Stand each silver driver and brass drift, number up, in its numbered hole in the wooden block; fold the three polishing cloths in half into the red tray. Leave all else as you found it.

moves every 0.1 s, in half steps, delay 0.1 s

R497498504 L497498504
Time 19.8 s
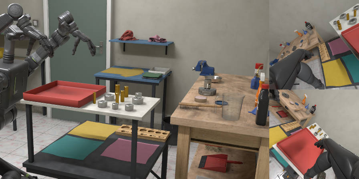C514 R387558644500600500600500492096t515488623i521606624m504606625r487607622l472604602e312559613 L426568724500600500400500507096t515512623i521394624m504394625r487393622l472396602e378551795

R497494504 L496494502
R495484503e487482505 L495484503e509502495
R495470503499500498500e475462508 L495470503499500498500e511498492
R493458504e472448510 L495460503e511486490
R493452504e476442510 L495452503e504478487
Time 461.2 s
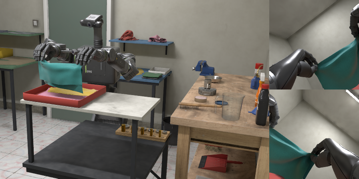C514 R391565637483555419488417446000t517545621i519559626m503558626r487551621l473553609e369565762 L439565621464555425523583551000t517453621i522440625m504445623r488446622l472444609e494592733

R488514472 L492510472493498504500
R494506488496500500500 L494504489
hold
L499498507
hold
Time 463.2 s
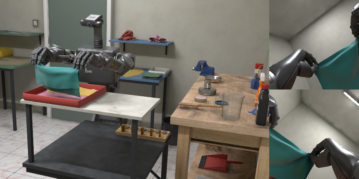C514 R389568630482551416489414450000t517545621i519559626m503558626r487551621l473553609e379573759 L437568613463551422521586547000t517453621i522440625m504445623r488446622l472444609e483585733

hold
hold
hold
hold
R497506506 L499506507497500499500
R498514505498500501500 L499514507
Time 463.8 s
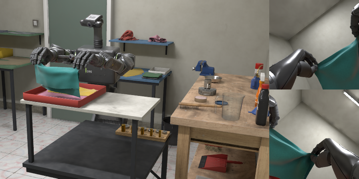C514 R389568630482551416489414450000t517545621i519559626m503558626r487551621l473553609e379573759 L437568613464551422521586547000t517453621i522440625m504445623r488446622l472444609e483585733

R499526507496500502500 L500526509498500501500
R500532509 L501530511496500502500
R501534515 L502536517498500501500e532544497
R504532521502500499500 L503532523502500499500
R504528525504500498500e480484506 L506528529504500498500
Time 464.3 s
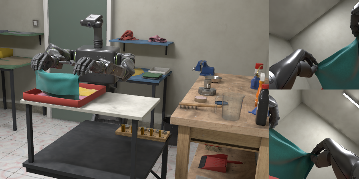C514 R389575631482549415489413452000t517545621i519559626m503558626r487551621l473553609e375573759 L437576614463550421521587545000t517453621i522440625m504445623r488446622l472444609e488594733

R506528529508500498500 L507526530506500499500
R506524529510500497500 L507524530510500497500
R509524529512500496500 L507522530512500496500
R507522530512500496500 L508522532512500496500
R507520530512500496500 L508522532511500494500
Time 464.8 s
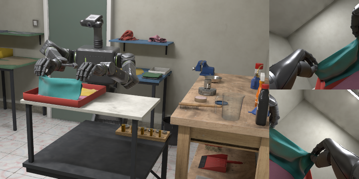C514 R392584638483556419487417445000t517545621i519559626m503558626r487551621l473553609e368568761 L439584621465556425522583552000t517453621i522440625m504445623r488446622l472444609e495606734

R506516524512500496500 L507514526509500495500
R506508520 L503510519508500498500
R501502511504500498500 L501504511
R498500505
hold
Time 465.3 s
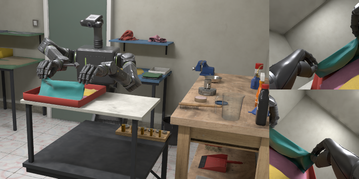C514 R393587643484562423485421440000t517545621i519559626m503558626r487551621l473553609e365565763 L441588626466562429524579557000t517453621i522440625m504445623r488446622l472444609e499611735

hold
hold
hold
L498496505
R498496501
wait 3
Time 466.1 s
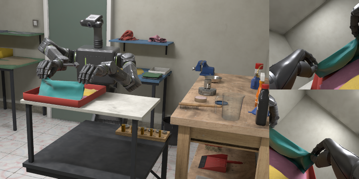C514 R393587642484562423485422440000t517545621i519559626m503558626r487551621l473553609e365565763 L441588626466562429524579557000t517453621i522441625m504445623r488446622l472444609e499611735

hold
R499498503
Le506488499
L497496504e519476497
Le528468497
Le528466497
Le526462498
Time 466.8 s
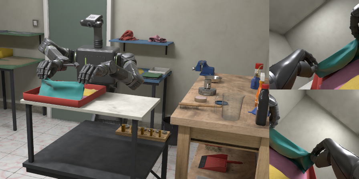C514 R393588642484562423485422440000t517545621i519559626m503558626r487551621l473553609e365565763 L441588626466562429524579557000t517453621i522440625m504445623r488446622l472444609e502607735

Le522462500
Le518462500
Le516462501
Le513462500
Le513460502
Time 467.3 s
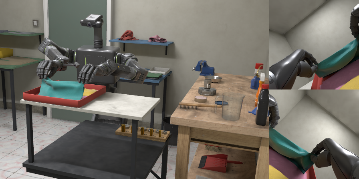C514 R393588642484562423485422440000t517545621i519559626m503558626r487551621l473553609e365565763 L441588626466562429524579557000t517453621i522441625m504445623r488446622l472444609e508598735

Le507462501
Le506462503
R497492504498500501500 L499492503
R496480502496500500500 L498480501496500500500
R496468497492500502500 L497468499492500502500
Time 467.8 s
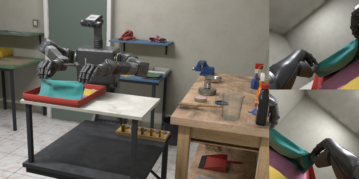C514 R393587642484561423486421440000t517545621i519559626m503558626r487551621l473553609e365565763 L441587626466562429524579557000t517453621i522441625m504445623r488447622l472444609e511588735

R495456496488500504500 L495456496488500504500
R495448491487500505500 L494446492487500505500
R492446489485500506500 L492448489484500504500
R491452482482500505500 L491450482482500505500
R490458476482500505500e538510491 L490456476482500505500
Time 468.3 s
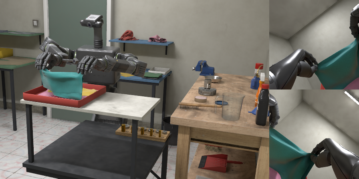C514 R392576639482553417488415448000t517545621i519559626m503558626r487551621l473553609e367564763 L440576623464553423522585548000t517453621i522440625m504445623r488446622l472444609e507588734

R486470469482500505500e555514489 L486464469481500507500
R483478464481500507500e569534482 L485474463481500507500
R482492462483500507500l500499500e574572477 L489488463483498507500
R487496471487500505500e573596475 L490494472486498503500
R492494489490500503500e556586486 L489506488492500502500
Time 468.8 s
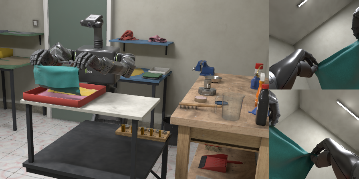C514 R389569629480539410493408462000t517545621i519559626m503558626r487551621l472553609e381571759 L437568614462538416517592534000t517453621i522440625m504445623r488446622l472444609e489588733

Re529548494
R497494511
hold
L502498508
hold
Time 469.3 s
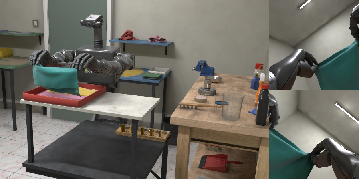C514 R388569627480535409494406466000t517545621i519559626m503558626r487551621l472552609e388581757 L436568611461535415516594531000t517453621i522440625m504445623r488447622l472444609e478585734

R497498506499500498500
hold
hold
hold
hold
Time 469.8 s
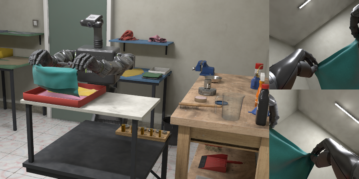C514 R388569627480535408494406466000t517545621i519559626m503558626r487551621l472552609e388582757 L436569611461535415516594531000t517453621i522440625m504445623r488447622l472444609e479585734

L499498507
R500498509
hold
hold
hold
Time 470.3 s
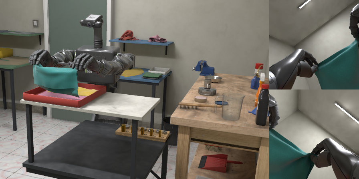C514 R388569627480535408494406466000t517545621i519559626m503558626r487551621l472552609e388582757 L436569611461535415516594531000t517453621i522440625m504445623r488447622l472444609e478584734

hold
hold
hold
hold
hold
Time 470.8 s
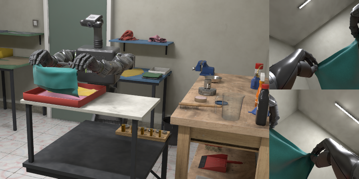C514 R388569627480535408494406466000t517545621i519559626m503558626r487551621l472552609e388582757 L436569611461535415516594531000t517453621i522440625m504445623r488447622l472444609e478584734

hold
hold
R497508508 L500504509
R499518507502500499500 L501510511
R500526509 L503518514502500499500
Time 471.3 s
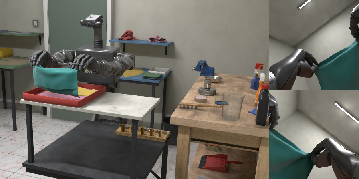C514 R388570627480535409494406466000t517545621i519559626m503558626r487551621l472552609e388581757 L436570611461535415516594531000t517453621i522440625m504445623r488447622l472444609e479585734

R501528511 L504518521
R502524517502502499500 L507518526
R508524523504502500500 L507514530
R508516532 L509512534502500499500
R508512537504500498500 L508510537
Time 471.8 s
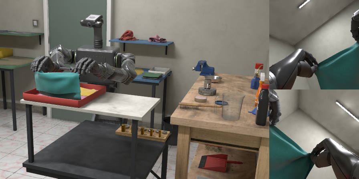C514 R390577630479537410493407463000t517545621i519559626m503558626r487551621l472552609e383574758 L438575616461536415516593532000t517453621i522440625m504445623r488447622l472444609e491599733

R509510538 L506510533504500498500
R510510536504500498500 L507510530504500498500e537514506
R505510531504498498500 L507508526504500498500e534506505
R504506525504498498500 L504508521504502498500e524504503
L500504513
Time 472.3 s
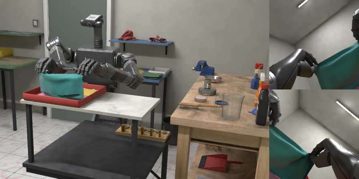C514 R392581638480540410492408461000t517545621i519559626m503558626r487551621l472552609e377563762 L440578623462539416517592535000t517453621i522440625m504445623r488447622l472444609e502606735

L499498507502500499500
R497498504 L497496504
hold
hold
hold
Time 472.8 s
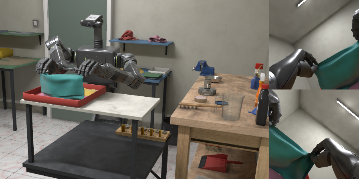C514 R392581639480540411492409460000t517545621i519559626m503558626r487551621l472552609e377561763 L440579624462541417518591537000t517453621i522440625m504445623r488447622l472444609e504606735

hold
hold
R496498502
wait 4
R497490504508500498500 L499492507506500499500
R497484504515500494500 L500490513513500495500
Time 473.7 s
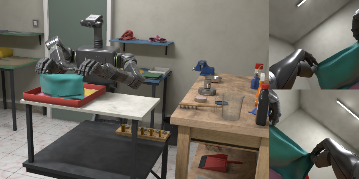C514 R392581639480541411492409460000t517545621i519559626m503558626r487551621l472552609e377561762 L440579624462541417518591537000t517453621i522440625m504445623r488447622l472444609e504606735

R497476508520500492500e489480510 L504488516520500492500
R501478511525500492500e486484507 L503492519527500491500
R499476512527500491500e484486508 L505494518528500490500
R498480510525500492500e489492506 L502496517527500491500
R499486507523500492500e496498502 L502500512523500492500e505442504
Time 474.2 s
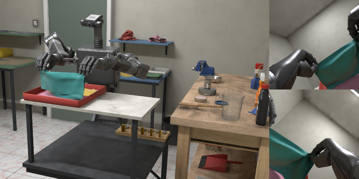C514 R392577640484560422485420442000t517545621i519559626m503558626r487551621l472552609e374556765 L441578628466560427524580555000t517453621i522440625m504445623r488447622l472444609e511591735

R498488505520500494500 L501498511520500494500
L502498508512500496500
R500496504504500498500
L497498504
hold
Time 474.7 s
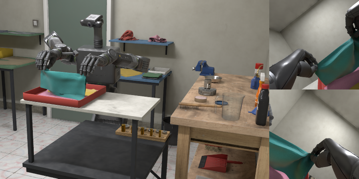C514 R393576641486569429483428433000t517545621i519559626m503558626r487551621l472552609e373555766 L442579630468569435526573564000t517453621i522440625m504445623r488447622l472444609e512582736

hold
hold
hold
hold
hold
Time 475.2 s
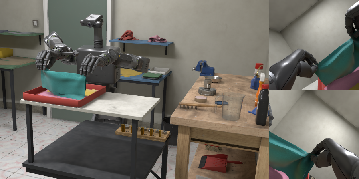C514 R393576641486569429483428433000t517545621i519559626m503558626r487551621l472552609e373555766 L442579630468569435526573564000t517453621i522440625m504445623r488447622l472444609e512582736

hold
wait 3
R498498505
R497498504498496501500
R496496500496488502500e476514497 L499500503
R494498497492478502500e456526494 L498502501
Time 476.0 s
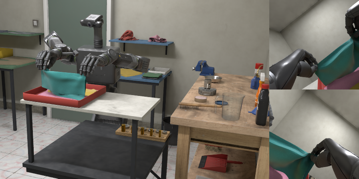C514 R393576641487569428484427433000t517545621i519559626m503558626r487551621l472552609e373555766 L442579630468569435526573564000t517453621i522440625m504445623r488447622l472444609e512582736

R492500493488472502500 L495504498
R492500489486468503500e450546495 L494504497
R494498488485466501500e452562487 L495504496
R493500486487466500500e460574485 L497504495
R492500489488468499500e474578484 L495502496
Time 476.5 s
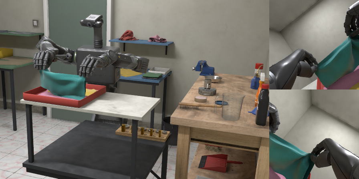C514 R392575638504561421501421439000t517545621i519559626m503558626r487551621l472552609e361564764 L441580628468569435526573564000t517453621i522440625m504445623r488447622l472444609e510583736

R490498489490472498500e493568483 L496502497
R489496492490478498500 L496500497
R496496497493484499500 L497500499
hold
hold
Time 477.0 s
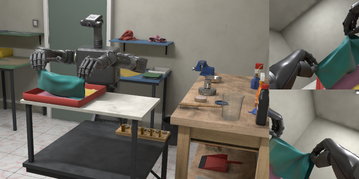C514 R391575634522555419513416447000t517545621i519559626m503558626r487551621l472552609e358577761 L441581626468569435526573564000t517453621i522440625m504445623r488447622l472444609e508583735

hold
R499498503
hold
hold
hold
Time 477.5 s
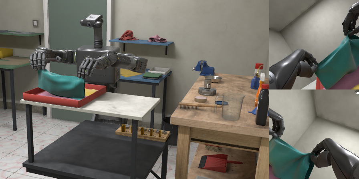C514 R391575634523554419514416448000t517545621i519559626m503558626r487551621l472552609e359577761 L441581626468569435526573564000t517453621i522440625m504445623r488447622l472444609e508583735

hold
R501498506
hold
hold
R498498505
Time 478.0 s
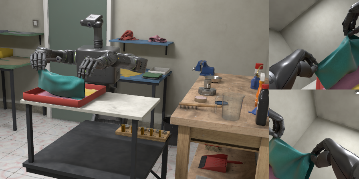C514 R392575634523554419514416448000t517545621i519559626m503558626r487551621l472552609e358577761 L441581626468569435526573564000t517453621i522440625m504445623r488447622l472444609e508583735

hold
hold
hold
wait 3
R502508508496498500500 L500500504
R500512513492500497500 L499502503
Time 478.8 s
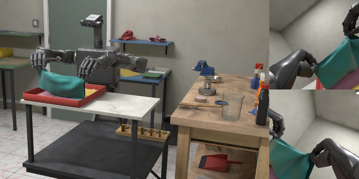C514 R392575634523554419514416448000t517545621i519559626m503558626r487551621l472552609e358577761 L441581626468569435526573564000t517453621i522440625m504445623r488447622l472444609e508583735

R499518519492500497500 L499504503
R500516525493500499500 L496502505
R502518530 L498502505
R506518533
R508516532502502499500 L500502504
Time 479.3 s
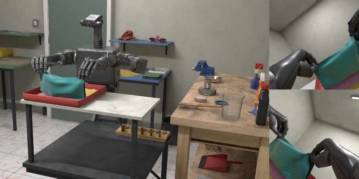C514 R392580640524550416514413452000t517545621i519559626m503558626r487551621l472552609e350591763 L441583626468569435526573564000t517453621i522440625m504445623r488447622l472444609e509584735

R510516531504504500500 L499502503
R507512526504504500500 L499502503
R506508520504504500500
R502504512 L500500504
hold
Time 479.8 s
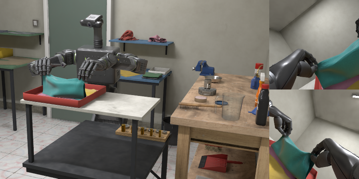C514 R394584646521552417512415449000t517545621i519559626m503558626r487551621l472552609e345599765 L441584626468569435526573564000t517453621i522440625m504445623r488447622l472444609e509584735

hold
hold
hold
hold
R500496500
hold
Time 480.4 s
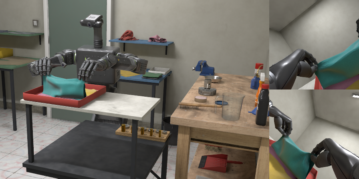C514 R394585646521553418512415449000t517545621i519559626m503558626r487551621l472552609e345599765 L441584626468569435526573564000t517453621i522440625m504445623r488447622l472444609e509584735

hold
hold
hold
R500496504e505506497 L498498501
R501496506503500501500e505504497 L497498499
R501496506504500500500e502496499 L495498496497500499500
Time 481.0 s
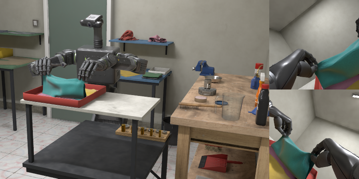C514 R394584646521553418512415449000t517545621i519559626m503558626r487551621l472552609e346600765 L441584626468569435526573564000t517453621i522440625m504445623r488447622l472444609e509584735

R502494508505500502500 L497500495496500500500
R503496510507502501500 L497504495496500502500
R504498512510504502500 L495504496496500502500
R505502513512504501500 L498506501
R502502512512504501500 L499508507
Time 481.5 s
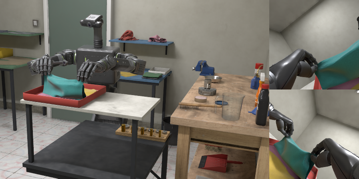C514 R395584647519558421512418443000t517545621i519559626m503558626r487551621l472552609e345597765 L440585624468567433526574562000t517453621i522440625m504445623r488447622l472444609e506585734

R504502512510504502500 L502508512502500499500
R505504513510504502500 L504508516504500498500
R505504513512504501500 L505506518504500498500
R504502512512504501500 L505506518504500500500
R504502512512504501500 L504506516504500500500
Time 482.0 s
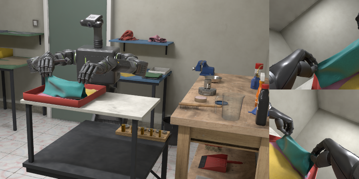C514 R396586650516566426510425435000t517545621i519559626m503558626r487551621l472552609e344594765 L441587626468568434526573563000t517453621i522440625m504445623r488447622l472444609e509587735

R504504512512504501500 L504506516504500498500
R503504510509506500500 L503504514504500498500
R502502508507504501500 L502504512504500498500
R501502506507504501500 L501502511
L500500509502500499500
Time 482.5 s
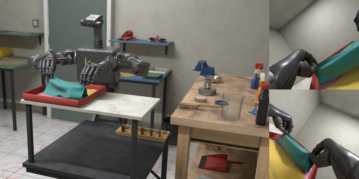C514 R397588652512573432508431428000t517545621i519559626m503558626r487551621l472552609e345591765 L442590629469571437527570566000t517453621i522440625m504445623r488447622l472444609e512588736

R500498504
hold
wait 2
R501500506504502500500 L500500504502500499500
R502502508506504499500 L500502509504500498500
R504502512509506500500 L501502511505500497500
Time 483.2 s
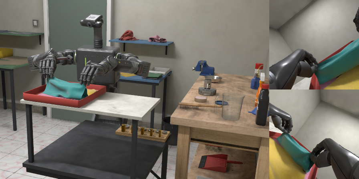C514 R397588652511574433507433426000t517545621i519559626m503558626r487551621l472552609e345590765 L442590630469571437527570566000t517453621i522440625m504445623r488447622l472444609e513588736

R505504513513508500500 L502504512510500497500
R506506515516510501500 L502506512512500496500
R507510517518512500500 L503508514513500495500
R507512517520512499500 L503508514519500493500e494476501
R507510517519512497500 L503508514523500492500
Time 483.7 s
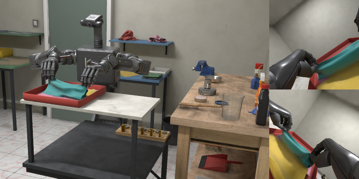C514 R398590655507581442502441419000t517545621i519559626m503558626r487551621l472552609e348587764 L443592632471577443529564571000t517453621i522440625m504445623r488447622l472444609e514586736

R506508515517512498500 L500506513523502492500
R505506513515510499500 L499506512520502494500
R501504511512508498500 L500502509515500494500
R500502509508506498500 L499502507511500494500
hold
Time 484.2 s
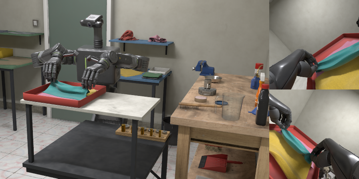C514 R399594659503589455491456411000t517545621i519559626m503558626r487551621l472552609e352584762 L444595635476588460533547582000t517453621i522440625m504445623r488447622l472444609e511581736

R499498503
hold
R499498503
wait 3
R496498502 L501498502
hold
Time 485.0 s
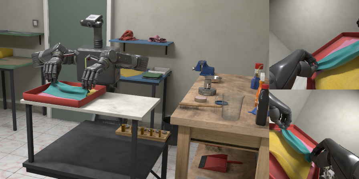C514 R400594660503590457490457410000t517545621i519559626m503558626r487551621l472552609e352584762 L444596636477589462534544583000t517453621i522440625m504445623r488447622l472444609e510581736

R497498504
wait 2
Rt501517492i501483493m501491496l500501500 Lt501485493i498515495m500503500
R500498504t500506498i501490497m501495498r500504501l500505500 L498498505t499496498i498509497m500499501r500497500l500497500
Rt498492502i501500499m501502499r500509500l500507500 L499498507t498510502i499500499m500495502r500492500l500493500
R499498507t497490503m500501499l500507500 Lt498512503i500499500r500494500l500494500
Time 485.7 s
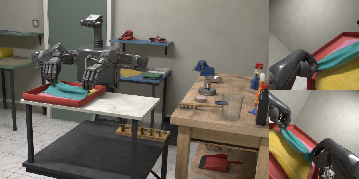C514 R399594660503590457490457410000t518545622i522558626m504558626r487551621l472553609e352584762 L444596636477589461534544583000t517454622i521441625m504445624r488446622l472444609e510581736

R499496507t497483502i500507499m500507499r501508500l500510500 L501496506t499519503i500494500m500490502r500491500l500492500
R499496507t499492501i500503500m500503500r500503500l500505500 L501494506t499509502i500497501m500497501r500497500l501497500
R501490506t500492500i500507500m500506500r500507500l500508500 L500490509t500509500i500493500m500494500r500493500l501493500
R502486508t500498500i500502500m500502500r500504500l500503500 L500486509t500501500i500499500m500499500r500498500l500498500
R502480508t500493500i500508500m500507500r500509500l500508500 L500480509t500506500i500494500m500494500r500493500l500493500
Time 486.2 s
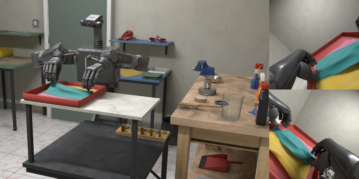C514 R400594661503590457490457410018t515530624i521562625m504563625r487562621l472565609e352584762 L444595637477589461534544583019t515471625i521437625m504436626r488436622l473434609e511581736

R500476509t500498500i500503500m500502500r500503500l500503500 L501476511t500501500i500498500m500498500r500498500l500498500
R501472511t500494500i500507500m500507500r500507500l500507500 L501472511t500506500i500493500m500494500r500494500l500494500
R501472511t500498500i500502500m500502500r500502500l500502500 L501470511t500501500i500499500m500499500r500499500l500499500
R501472511t500495500i500505500m500505500r500505500l500505500 L501470511t500505500i500495500m500495500r500495500l500495500
R501474511 L501472511r500497500
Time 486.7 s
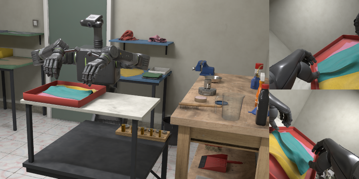C514 R400588662503590456490457410032t515524624i521571625m504571625r487571621l472573610e352581763 L445590638477589462534544583032t515476625i521430625m504430626r488429622l472427609e512578737

R500482509i500502500r500502500 L500484509
L498492505
hold
hold
R500496509t501497500i500503500m500503500r500503500l500503500 L503494510t500502500i500498500m500498500r500498500l500498500
